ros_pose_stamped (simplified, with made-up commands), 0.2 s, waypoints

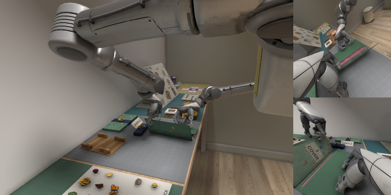R 462 -297 13, -6 56 -83, 98 17 5, 11, tips 16 31 122, 18 71 124, 7 47 80, -11 44 71. L 518 -119 87, -2 17 -99, -11 98 17, 27, tips 15 -20 122, 16 -81 123, 7 -47 81, -11 -43 71. Camera 97 542 426, 55 -79 -27, -83 -56 -4
right_pose: {position: {x: 0.4617, y: -0.2973, z: 0.0125}, orientation: {x: -0.609, y: -0.737, z: -0.206, w: 0.208}}
right_gripper: {position: 0.0115}
right_thumb: {thumb_x: 0.0165, thumb_y: 0.0311, thumb_z: 0.1222}
right_index: {index_x: 0.0179, index_y: 0.0706, index_z: 0.1240}
right_middle: {middle_x: 0.0070, middle_y: 0.0469, middle_z: 0.0798}
right_ring: {ring_x: -0.0109, ring_y: 0.0436, ring_z: 0.0711}
left_pose: {position: {x: 0.5177, y: -0.1188, z: 0.0866}, orientation: {x: 0.058, y: -0.995, z: -0.084, w: 0.004}}
left_gripper: {position: 0.0274}
left_thumb: {thumb_x: 0.0147, thumb_y: -0.0205, thumb_z: 0.1221}
left_index: {index_x: 0.0165, index_y: -0.0813, index_z: 0.1234}
left_middle: {middle_x: 0.0066, middle_y: -0.0468, middle_z: 0.0805}
left_ring: {ring_x: -0.0108, ring_y: -0.0432, ring_z: 0.0715}

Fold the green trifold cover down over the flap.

right_pose: {position: {x: 0.4604, y: -0.2968, z: 0.0087}, orientation: {x: -0.609, y: -0.739, z: -0.202, w: 0.205}}
right_gripper: {position: 0.0169}
right_thumb: {thumb_x: 0.0155, thumb_y: 0.0254, thumb_z: 0.1244}
right_index: {index_x: 0.0179, index_y: 0.0704, index_z: 0.1240}
right_middle: {middle_x: 0.0070, middle_y: 0.0469, middle_z: 0.0799}
left_pose: {position: {x: 0.5095, y: -0.0957, z: 0.0712}, orientation: {x: 0.057, y: -0.995, z: -0.076, w: 0.007}}
left_gripper: {position: 0.0273}
left_thumb: {thumb_x: 0.0152, thumb_y: -0.0203, thumb_z: 0.1221}
left_index: {index_x: 0.0164, index_y: -0.0814, index_z: 0.1235}
left_middle: {middle_x: 0.0065, middle_y: -0.0470, middle_z: 0.0816}
left_ring: {ring_x: -0.0108, ring_y: -0.0434, ring_z: 0.0717}
